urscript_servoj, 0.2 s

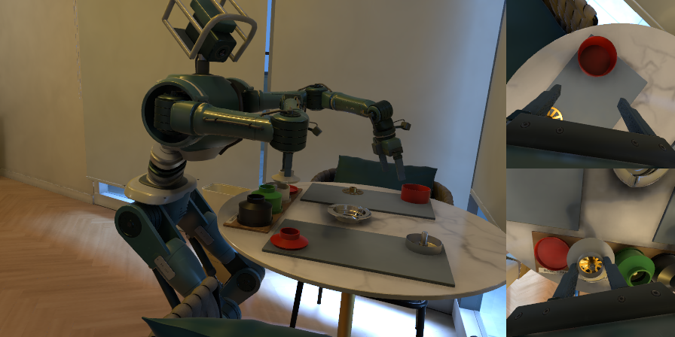R joints 86 6 -82 112 90 -98 85, 299 49 856, -1 0 -100, 34 -94 0, 46. L joints 97 30 -99 74 -100 78 -110, 623 204 853, 30 12 -95, 42 -91 2, 104. Torso joints 266. Base. Camera 556 -1164 1159, -28 93 -24, 95 30 4
servoj([1.5037, 0.1086, -1.4397, 1.9511, 1.5638, -1.7069, 1.4899]) # right
rq_move(148) # right
servoj([1.6855, 0.5255, -1.7358, 1.2842, -1.7521, 1.3593, -1.9207]) # left
rq_move(13) # left
set_torso([0.266])
set_base([0.000, 0.000, 0.0000])

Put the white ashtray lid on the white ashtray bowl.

servoj([1.5006, 0.0993, -1.4421, 1.9487, 1.5593, -1.7028, 1.4951]) # right
rq_move(171) # right
servoj([1.6446, 0.4404, -1.7300, 1.0178, -1.7664, 1.2691, -2.1364]) # left
set_base([0.000, 0.000, -0.0003])
